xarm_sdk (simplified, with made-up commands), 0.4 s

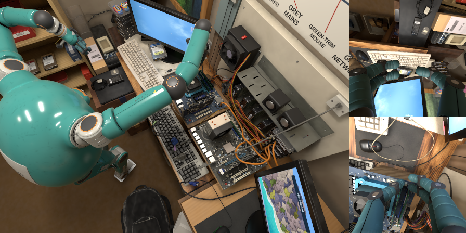R 641 -342 991, -1 0 -100, 98 -20 -1, 7, tips 0 -15 147, 12 10 147, -12 8 146. L 407 202 1010, 40 -19 -90, 42 91 0, 30, tips 0 24 130, 12 -23 131, -12 -23 131. Base. Camera 22 -593 1776, 36 21 -91, 54 -84 2
right.set_servo_cartesian([641.0, -342.4, 991.2, -179.3, 0.0, 78.4])
right.set_gripper_position(46)
right.move_thumb(0.0, -15.3, 147.2)
right.move_index(11.5, 9.6, 146.7)
right.move_middle(-11.5, 7.6, 145.8)
left.set_servo_cartesian([406.8, 201.5, 1010.4, -179.9, 26.1, 155.2])
left.set_gripper_position(203)
left.move_thumb(0.0, 24.2, 129.7)
left.move_index(11.5, -23.0, 131.0)
left.move_middle(-11.5, -23.0, 131.0)
base.move(0.0, 0.0, 0.0)

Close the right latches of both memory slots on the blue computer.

right.set_servo_cartesian([611.3, -392.9, 1017.3, -179.3, 0.0, 62.8])
right.set_gripper_position(26)
right.move_thumb(0.0, -10.7, 145.6)
right.move_index(11.5, 10.0, 146.9)
right.move_middle(-11.5, 9.6, 146.8)
left.set_servo_cartesian([406.7, 201.3, 1010.3, -179.9, 26.1, 155.2])
left.set_gripper_position(202)
left.move_thumb(0.0, 24.2, 128.9)
left.move_index(11.5, -22.5, 130.9)
left.move_middle(-11.5, -22.5, 130.9)
base.move(0.1, 0.1, 0.0)
